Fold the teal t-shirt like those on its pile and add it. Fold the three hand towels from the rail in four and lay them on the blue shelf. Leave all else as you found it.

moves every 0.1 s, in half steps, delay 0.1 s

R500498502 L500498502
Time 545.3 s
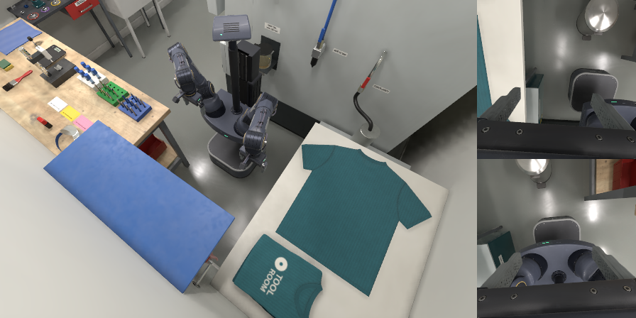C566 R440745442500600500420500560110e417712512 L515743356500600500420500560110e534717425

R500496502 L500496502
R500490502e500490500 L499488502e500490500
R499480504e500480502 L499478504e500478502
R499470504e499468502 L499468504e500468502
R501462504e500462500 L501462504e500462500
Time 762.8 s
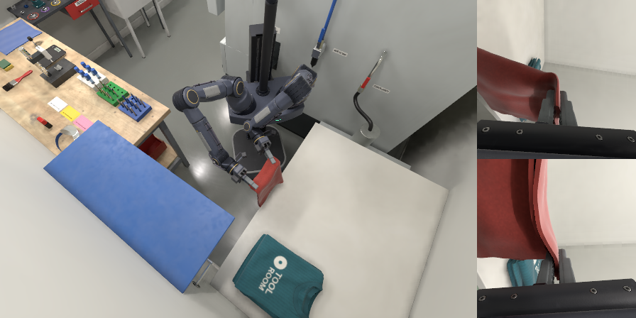C566 R520747328574509434507400495006e444688411 L542748359544508410507400495007e563682416

R504430507500504500500 L507428504500504500500
R504428509500506502500e510452543 L509426504500506502500
R505426511503508505500e513448548 L514426505503508505500
R503426512506510507500e519444553 L515428503506510507500
R503426512506514507500e523444556 L516426500506514507500
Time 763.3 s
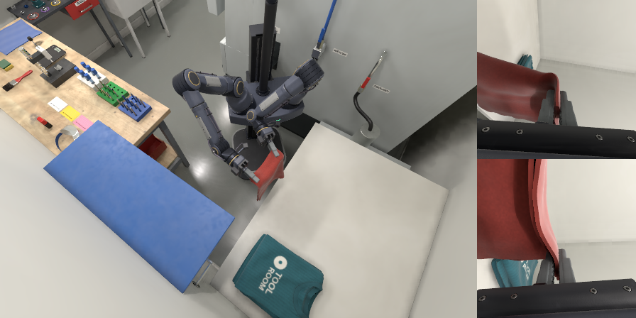C566 R520729330571512431509401492006e447674422 L544729360539511409510401492007e574669424

R501426514506516509500e527444562 L518426500506516509500
R501426514509516510500e527448563 L516426500509516510500
R502426516509518510500e527454563 L518428498511518510500
R502424516511520510500 L518424498511520510500
R502426518510520508500 L520426499508520508500
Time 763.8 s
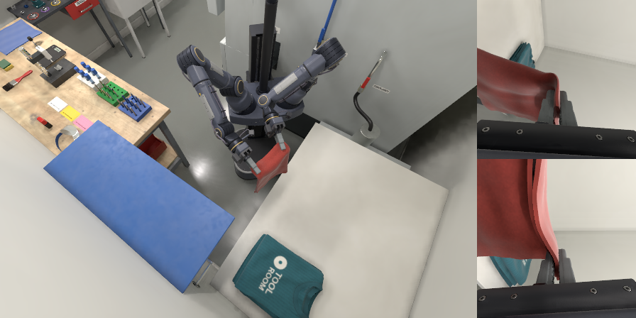C566 R520711333559523422516403484006e454660438 L548711359524521405516403483007e593657438

R502426518510520508500 L518426498508520508500
R502428518510522508500 L519428495510520508500
R501426520508522506500 L518426496510522506500
R503426522507520504500 L518428498507522504500
R503426522507520504500 L516426500505520505500
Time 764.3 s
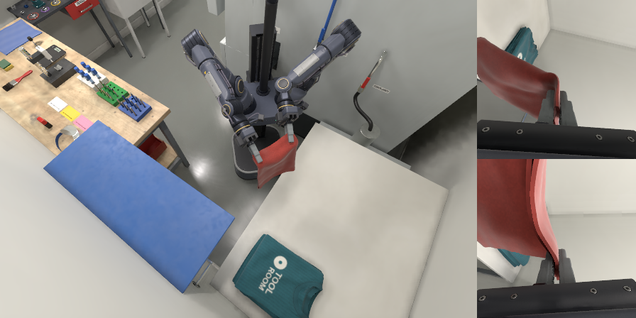C566 R520692337542533415518406472006e458654452 L552692357505529405517406472007e609652455

R503430522505518503500 L515428503505518503500
R503428522500518502500 L513428503502518501500
R502426524498518500500 L513426503500518500500
R502428526498516499500 L512430506498516499500
R501428529495516497500 L510428508496516499500
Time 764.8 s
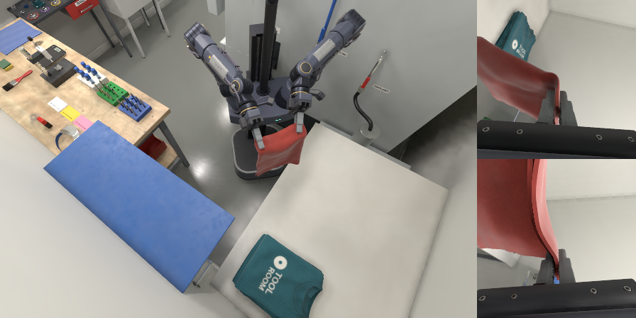C566 R521674343527535410514406468006e461652459 L556674357490531406514407467007e616651468

R501432531493516497500 L507430513493518497500
R501430533491516498500 L507430513491518498500
R502432534491516498500 L506434515489516496500
R500436535491516496500 L506436515489514496500
R498440533489514496500 L506440515489514496500
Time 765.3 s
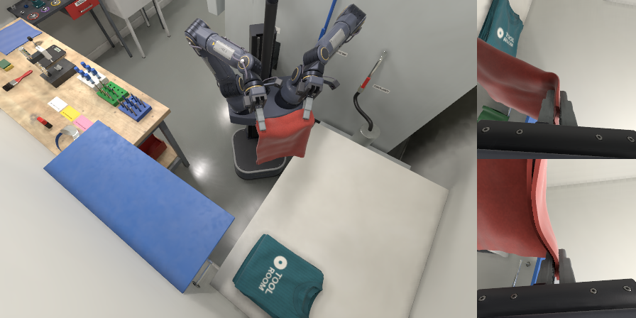C566 R521657350515529405508404472006e461651464 L558657360476525406507404472007e618651477

R498444533487514499500 L504442516489514498500
R499450531489512498500 L502450516489512498500
R500456527489512498500 L501456514489510498500
R499462523491510498500 L501462512489510498500
R501470520491508498500 L502468510491508498500
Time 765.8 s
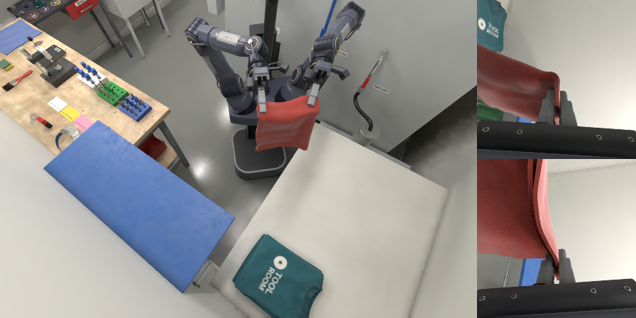C566 R521644358504520402503402481006e461651465 L558644363467517407503402480007e619651482

R499476515494506499500 L502476508494506499500
R501484512 L501484506496504499500
R499490506498502500500 L501492504
hold
L499498504
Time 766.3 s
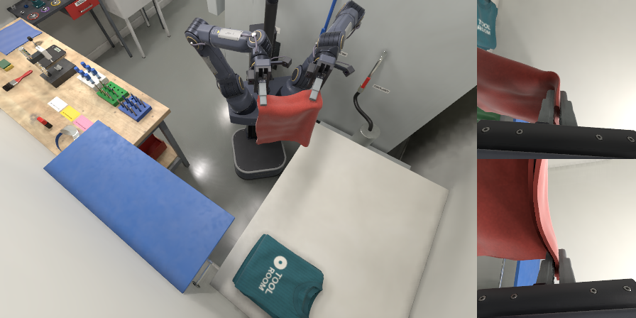C566 R521639360501516401502401484006e461651465 L559640364463514408502401484007e619651483

hold
hold
hold
hold
R499500504 L499500502
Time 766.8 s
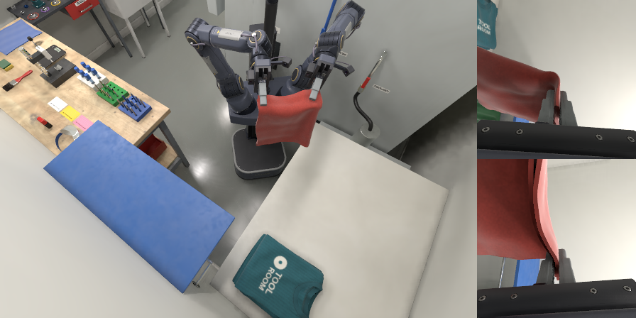C566 R521640360501516401502401484006e461651464 L559640364463514408502401484007e619651483

R497500505
hold
L499498504
hold
hold
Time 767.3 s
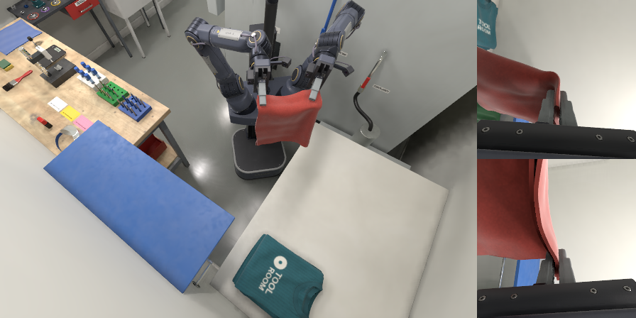C566 R521640360501516401502401484006e461651465 L559640364463514408502401484007e619651483

hold
B502500495
B505498485
B510497471
B514495459
B518494448
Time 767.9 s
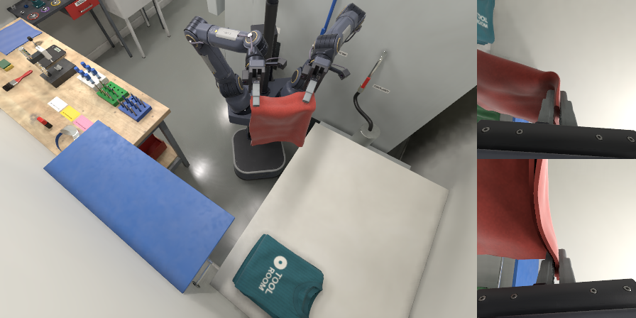C566 R513640359495516401501401484006e460651466 L551640361458514410501401484007e618651478

B521492438
R498500500 B524491432
B526490425
B527489421
B527489418
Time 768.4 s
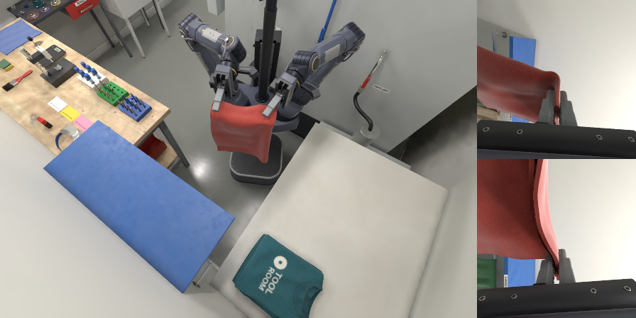C566 R480640356472516405497401484006e454651473 L517640349438514423497401484007e611651449

B528489418
B527490419
B526490423
B524491430
B521492440
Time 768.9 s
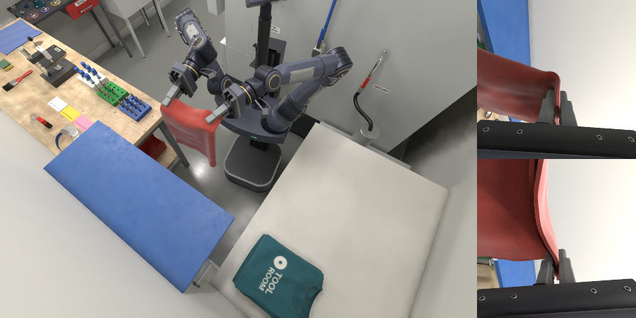C566 R441640363447516417493401485006e448651483 L475640347419514443493401486007e592651417

B517493449
B513495461
B509497473
B505499486
hold
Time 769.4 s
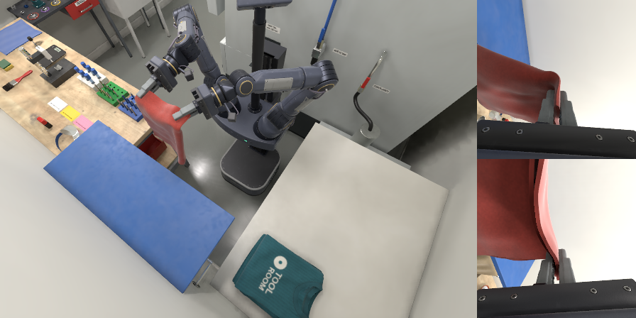C566 R421640372435516425491401487006e446651490 L452640351412514455491401487007e577651401

hold
hold
hold
hold
hold
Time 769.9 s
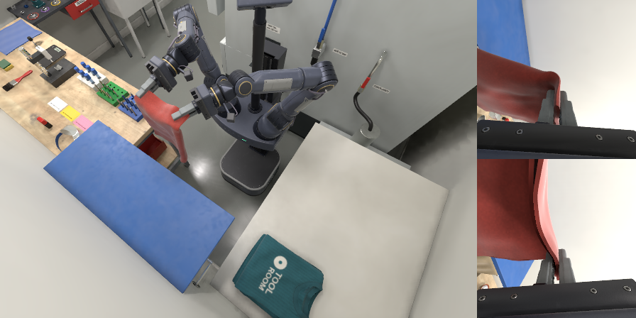C566 R421640372435516426491401487006e446651490 L452640350411514456491401487007e576651400

hold
hold
hold
hold
hold
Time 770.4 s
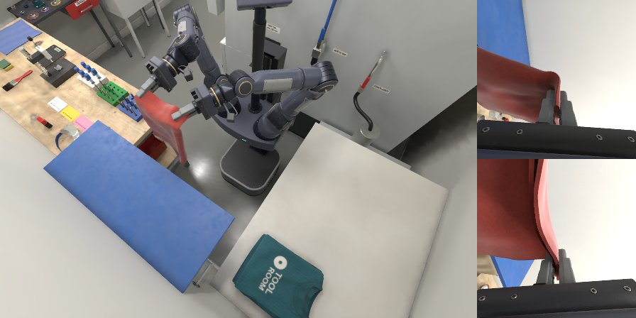C566 R421640372435516426491401487006e446651490 L452640350412514456491401487007e576651400

hold
hold
hold
hold
hold
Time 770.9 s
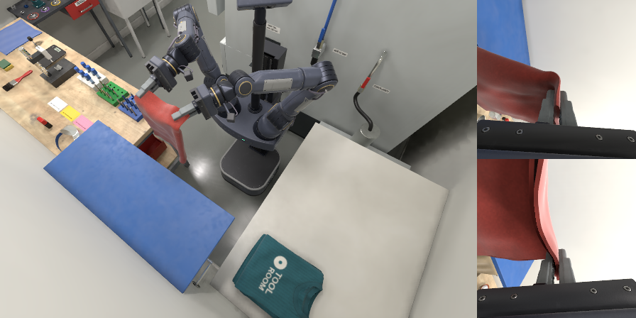C566 R421640372435516426491401487006e446651490 L452640350412514456491401487007e576651400

hold
hold
hold
hold
hold
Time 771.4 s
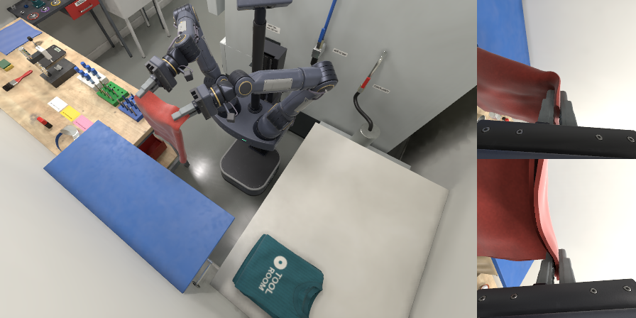C566 R421640372435516426491401487006e446651490 L452640350412514456491401487007e576651400

hold
hold
hold
hold
hold
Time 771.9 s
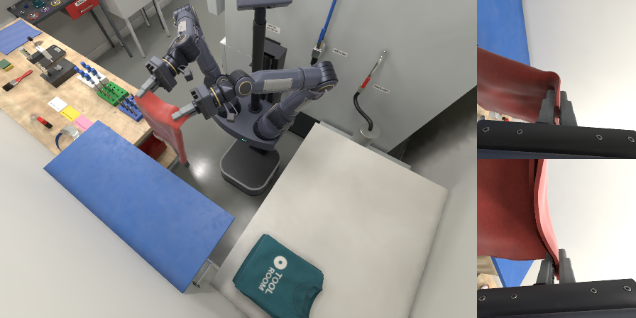C566 R421640372435516426491401487006e446651490 L452640350412514456491401487007e576651400

hold
R498498499 L498498500
R495498495 L495498495
R487498487 L487498487
R481500480 L480498478
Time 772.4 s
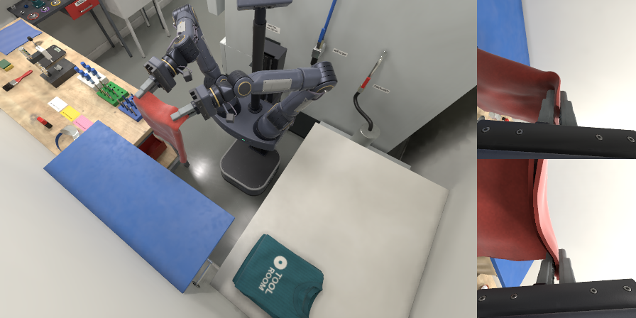C566 R420640371435516426491401487006e445651490 L451640350411514456491401487007e576651399

R473500473 L473500473
R470498470 L470500468
R467498465 L467500465
R467500463 L467500463
R467500463500502500500 L467500463500500500500
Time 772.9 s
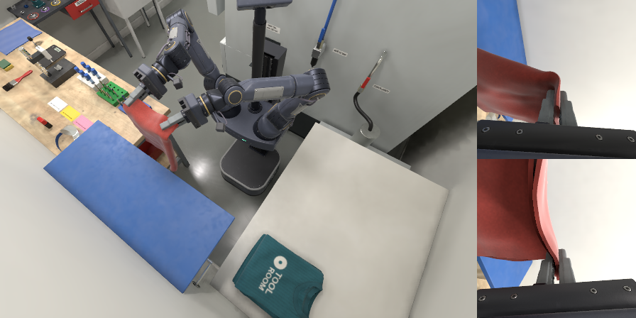C566 R412640363435516426491401486006e440652482 L443640341412514456491401487007e568651392

R467498465 L467500463
R469498466 L469498464500500500500
R471500466 L471498464502502500500
R473500465500500500500 L473500465
R474500467 L476502467502500500500
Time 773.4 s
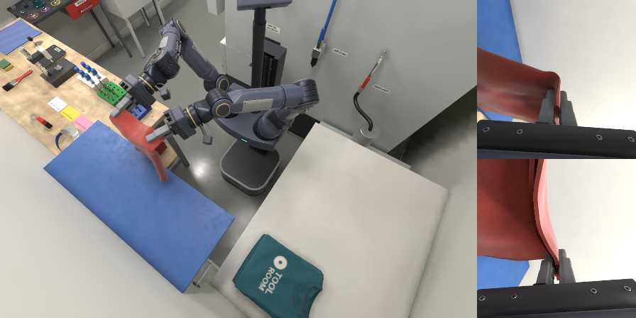C566 R404640353435517426490401486006e433654471 L435640331411515457490402486007e559653382

R476506469501500498500 L477508471
R479516472503500497500 L478514474501500498500
R481522474503500497500 L480520474503500497500
R481526472503500497500 L481524472503500497500
R479530470503500497500 L480530468503500497500
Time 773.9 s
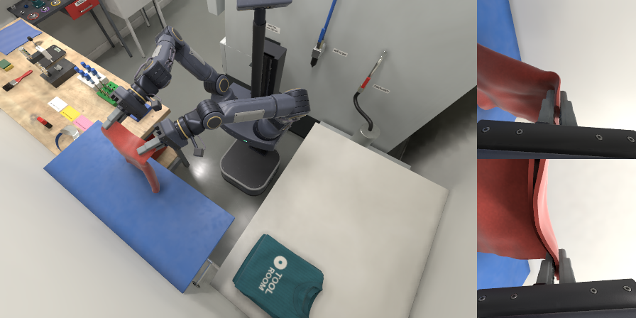C566 R398644345435520427488402484006e429657463 L429644323412518457488402484007e551656376

R478534468503500497500e479520464 L478534466503500497500
R476536469503500497500 L478538466503500497500
R476540467503500497500 L478540468503500497500
R478540468503500497500 L478540468505500497500
R478542466505500497500 L478544468505500497500e468518477
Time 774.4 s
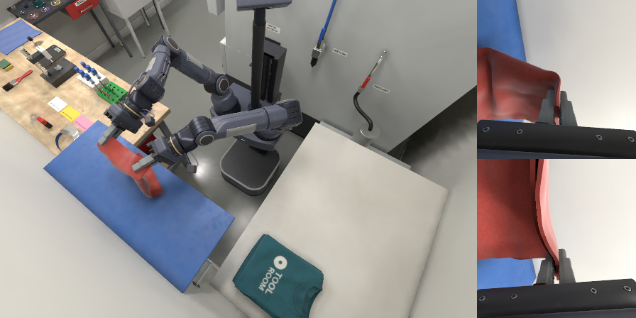C566 R391654336436524427486403480006e425661454 L422654314412522458486403480007e545661369

R476542469505500497500 L478544468505500497500
R479542470505500497500 L479542470505500497500
R481538472505500495500 L479538472507498494500
R481536474507500494500 L481536474507498494500
R482536475507500494500 L482534475507500494500
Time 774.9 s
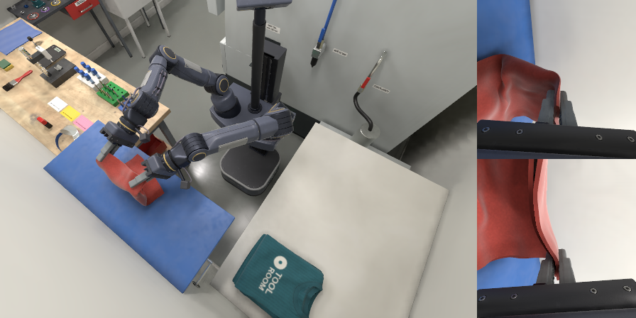C566 R386664327437530429482405475006e422666446 L416665305413528459482405475007e537666363

R485532479507500496500 L484534477507500496500e473534471
R490526482505500497500 L488528482505500497500
R491522488505500497500 L492524485503500497500
R494514493503500497500 L496512493503500497500
R497508497 L498508499
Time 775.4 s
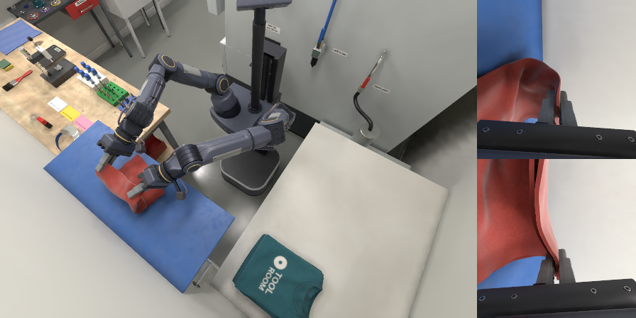C566 R382672322438537431479407470006e421670439 L413672300414533460479407470006e531672358

R500502500 L499500502
L500500502
hold
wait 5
R501500504501500498500 L501502504502502500500
R501504504503502497500 L501504504503502497500
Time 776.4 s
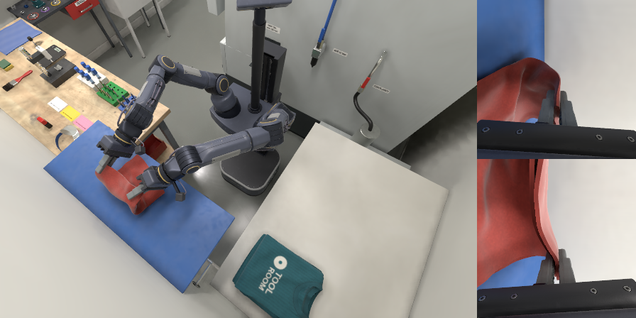C566 R381673321438537431479407470006e421671438 L412673299414533460478407469006e530673357

R501510506505504497500 L500510502505502497500
R504516507507504494500 L499514504507504494500
R503518512509504494500 L501520506509506494500
R506520515510506491500 L500520508510506491500
R508520517512508491500 L502522508510506491500
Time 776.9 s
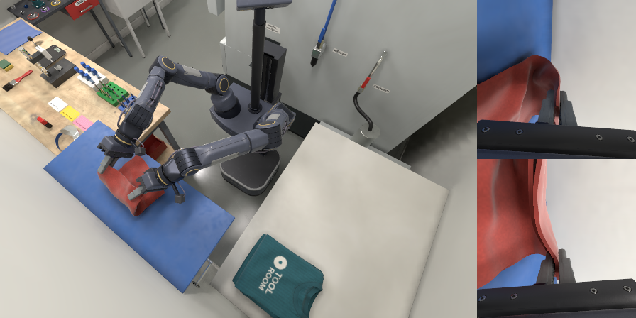C566 R381676322438543434474410466006e421671437 L412676300415538465474410465006e529676356

R510520518512508491500 L502520510510508491500
R510520518510508491500e499508488 L504520509510508491500
R513518520510508491500 L505520511512508489500e482524492
R513518520512508489500 L508518515512508489500e484522491
R515516521512508489500 L509518514512508491500
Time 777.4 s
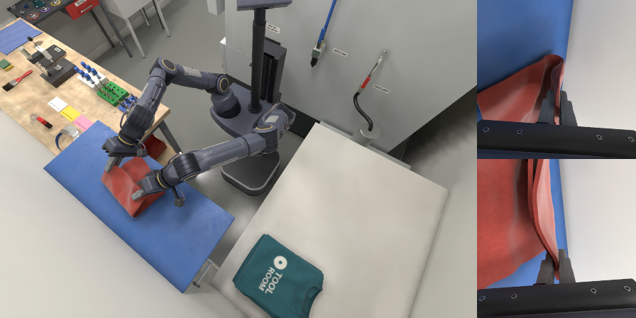C566 R383682326437554444465416459006e422672435 L412682302416548475464416459006e525679354

R519518526512508489500 L514516517510508491500
R519516528510508491500 L515514521510508489500
R521512530508508492500 L516512523508508490500
R521510528508508492500 L513512522508508492500e494512493
R520508526508506492500 L513510520508506492500e497514495
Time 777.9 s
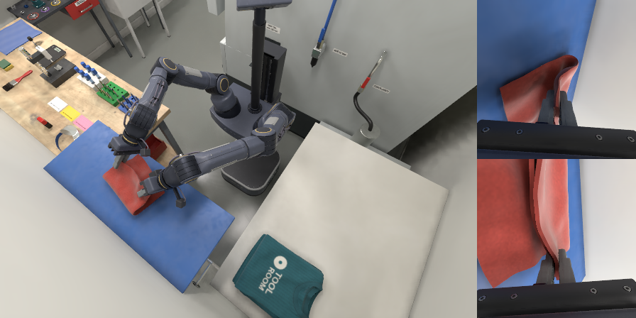C566 R387686332439564453455423455006e423671435 L415686306419557485454423455006e524681353

R517508521506506492500 L512508516506504492500
R512504516 L509504514503504495500
R509502512503502497500 L507502511501504498500
hold
R503500503
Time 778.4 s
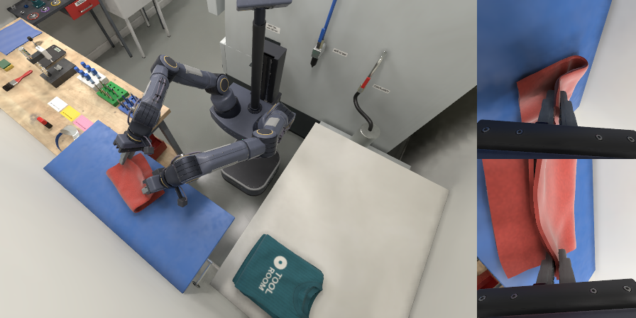C566 R391688337440569459449428453006e424669436 L417688309421561491449428453006e525682352

hold
hold
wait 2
R500492502498500500500 L503492503500498500500
R500486500497498503500 L503486503499498502500
R500474500493496506500 L505474505494496508500
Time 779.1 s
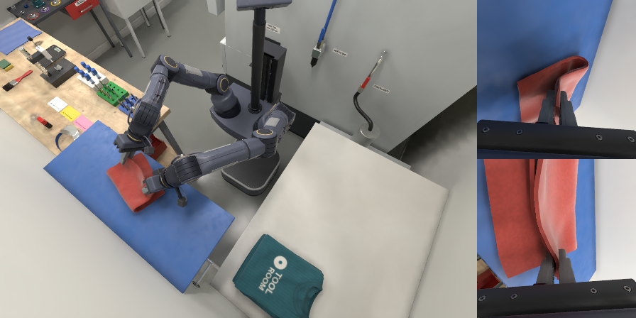C566 R391688337440569459449428453006e424669436 L417688309422561491449428453006e525682352

R500464500492494508500 L508466506492494510500
R500454502488492511500 L510454508488492511500
R502448500487492513500 L508448508486492511500
R500444500485492514500 L508444508485490514500
R502444500485490514500 L509444510487490515500
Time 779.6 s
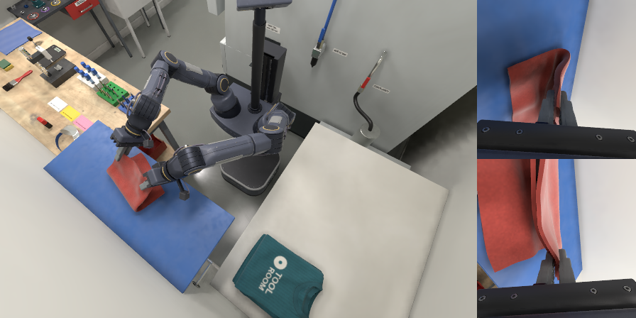C566 R391679336438560450458420457006e425667440 L418679310418554482457421457006e531677354

R500446502487490513500 L511446510487492513500
R503446503487492513500e496494517 L511446510487492513500
R505446505487492513500 L511446514486492511500
R509448510486492511500 L514446517486492511500
R512446518486492511500 L520444526486492511500
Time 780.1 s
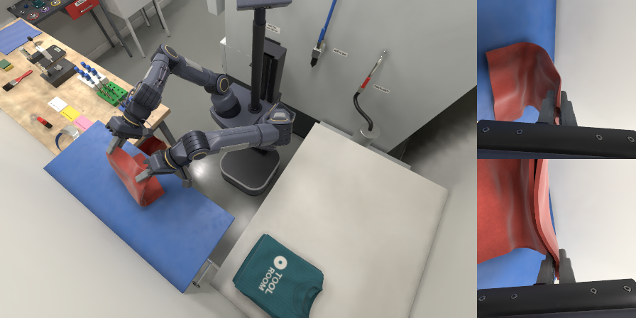C566 R391665336436546439470412464006e425664446 L420665312414541470470412464007e538671358

R520444524486494509500 L526446531486494511500
R524448531486494509500 L529448538486494509500
R527452535488494509500 L532454540488494509500
R527464537490494509500 L532462542490496509500e538470540
R529474536490496509500 L532474540492496508500e540472540
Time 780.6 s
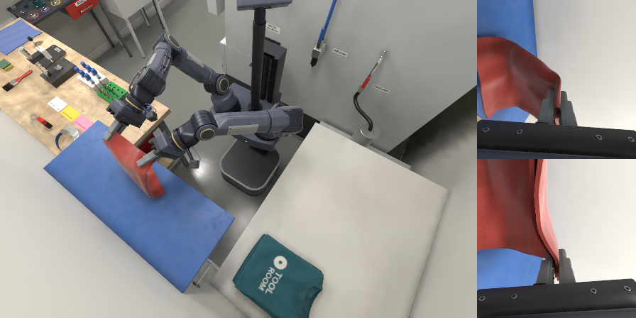C566 R395652342436533431480406473006e427659457 L426652320413529461480406473007e547663365

R529488538491498506500 L530486540491498506500
R529496538491500506500 L529498538491500504500
R528506539493500506500 L529506538493500504500
R528512539495500503500 L528512539493500506500
R525516537495500503500 L527516537
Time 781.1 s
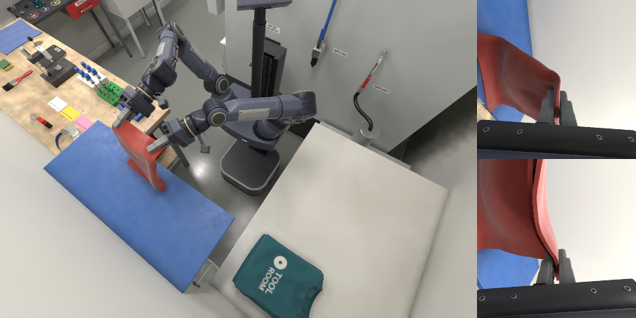C566 R403650351436524427486403480006e431655470 L434650330412522457486403480006e558657375

R524520533495500503500 L524520533495500503500
R521520528 L521520528
R518518523499500502500 L516518525
R512514518 L512512518498502500500
R507508513 L509508510
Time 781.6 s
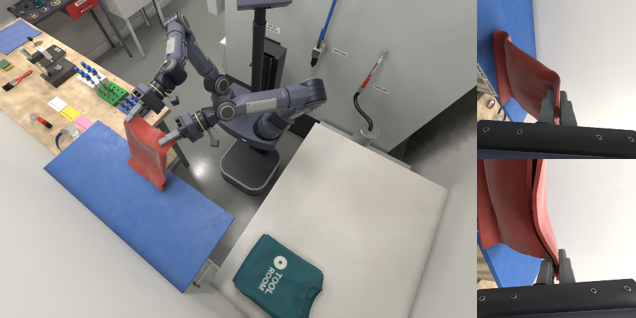C566 R408655359435519426489402484006e437653480 L439655337412518456488402484007e566653384

R506502507 L506504507
hold
hold
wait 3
L500498502
R500498502498500500500
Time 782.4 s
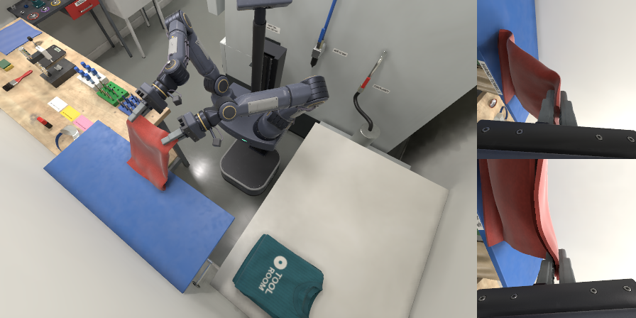C566 R409656360435519427489402484006e438652481 L440656339411518457488402484006e567653386

L500498502500498502500
hold
hold
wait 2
R503490503 L503488503498500500500
R505478505 L503476505
